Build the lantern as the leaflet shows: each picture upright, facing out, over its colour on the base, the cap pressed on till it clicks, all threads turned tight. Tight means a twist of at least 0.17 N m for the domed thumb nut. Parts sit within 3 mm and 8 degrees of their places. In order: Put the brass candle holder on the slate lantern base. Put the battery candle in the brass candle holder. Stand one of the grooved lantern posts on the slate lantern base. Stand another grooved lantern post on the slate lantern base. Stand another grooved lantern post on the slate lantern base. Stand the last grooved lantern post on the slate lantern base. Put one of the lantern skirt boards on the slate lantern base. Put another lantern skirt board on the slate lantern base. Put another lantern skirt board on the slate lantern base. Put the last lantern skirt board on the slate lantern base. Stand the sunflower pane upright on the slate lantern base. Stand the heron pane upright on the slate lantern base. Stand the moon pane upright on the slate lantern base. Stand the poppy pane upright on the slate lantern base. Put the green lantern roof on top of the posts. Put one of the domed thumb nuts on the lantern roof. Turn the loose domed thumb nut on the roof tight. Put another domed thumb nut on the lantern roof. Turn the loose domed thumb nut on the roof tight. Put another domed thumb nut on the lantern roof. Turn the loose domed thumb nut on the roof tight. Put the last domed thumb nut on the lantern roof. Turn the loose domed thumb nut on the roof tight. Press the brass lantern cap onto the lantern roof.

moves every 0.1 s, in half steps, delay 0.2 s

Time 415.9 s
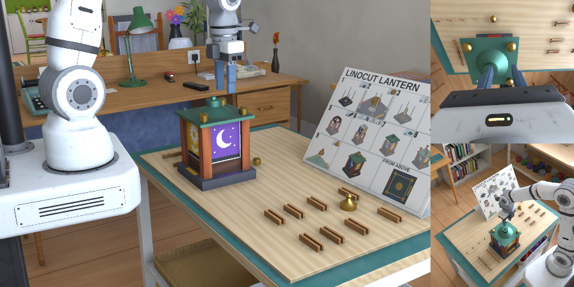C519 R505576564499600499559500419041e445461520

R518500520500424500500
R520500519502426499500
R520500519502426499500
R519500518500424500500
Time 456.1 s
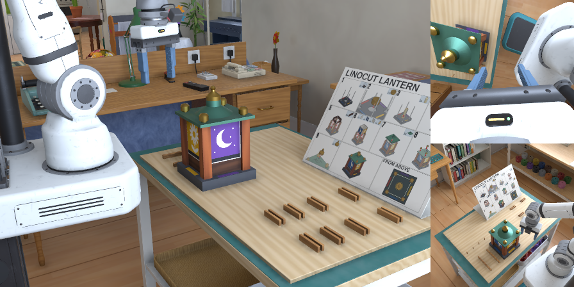C519 R463563542501600499432500427069e404460486

hold
R500500500
hold
hold
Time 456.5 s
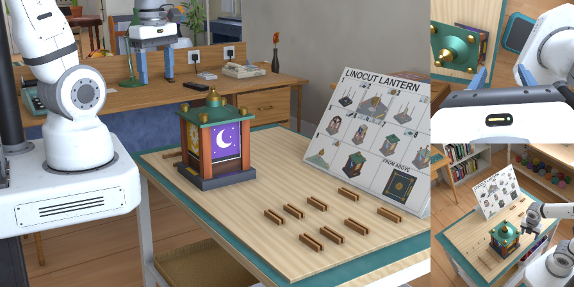C519 R463563542500600500432500427069e403461485

hold
hold
hold
hold
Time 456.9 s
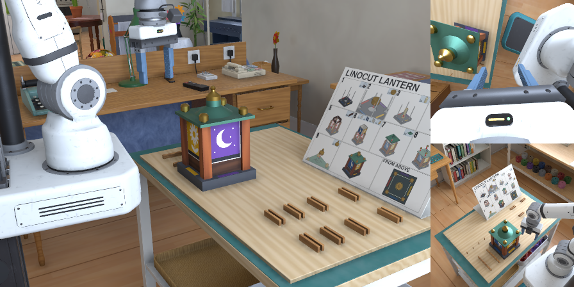C519 R463563542500600500432500427069e403461485

hold
hold
hold
hold
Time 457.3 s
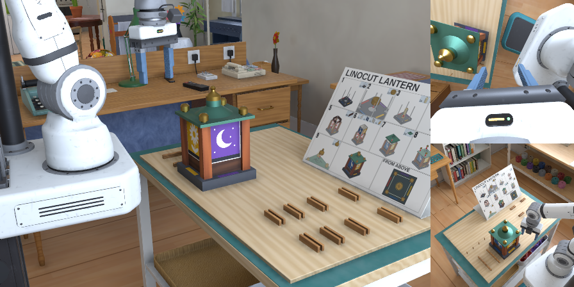C519 R463563542500600500432500427069e403461485

done
